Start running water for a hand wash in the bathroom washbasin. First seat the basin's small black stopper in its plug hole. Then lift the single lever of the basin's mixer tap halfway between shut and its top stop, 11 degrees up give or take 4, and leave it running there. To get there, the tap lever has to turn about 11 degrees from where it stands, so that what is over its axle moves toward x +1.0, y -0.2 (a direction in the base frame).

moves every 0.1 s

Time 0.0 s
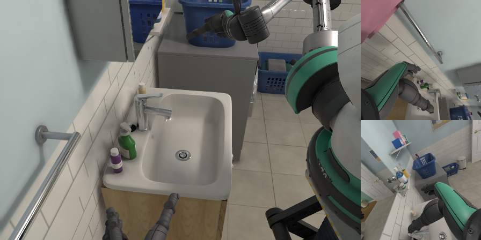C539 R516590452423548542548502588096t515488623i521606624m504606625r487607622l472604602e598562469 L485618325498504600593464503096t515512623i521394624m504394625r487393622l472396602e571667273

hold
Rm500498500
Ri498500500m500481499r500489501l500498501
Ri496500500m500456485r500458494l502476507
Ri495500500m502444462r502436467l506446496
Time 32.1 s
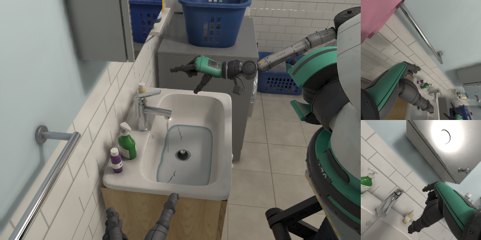C539 R506645474431568522431428504072t515488623i515606624m507544574r490540566l479539559e633595471 L485618325498504600593464503096t515512623i521394624m504394625r487393622l472396602e571667273

hold
hold
hold
hold
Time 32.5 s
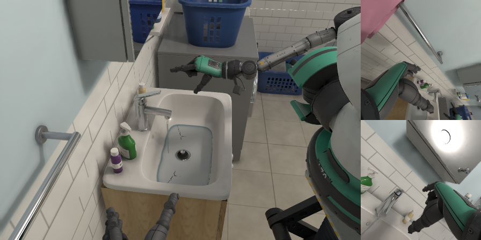C539 R506645474431568522431428504072t515488623i515606624m507544574r490540566l479539559e633595471 L485618325498504600593464503096t515512623i521394624m504394625r487393622l472396602e571667273

hold
hold
hold
hold
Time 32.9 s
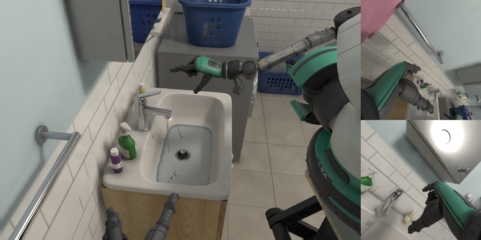C539 R506645474431568522431428504072t515488623i515606624m507544574r490540566l479539559e633595471 L485618325498504600593464503096t515512623i521394624m504394625r487393622l472396602e571667273

done
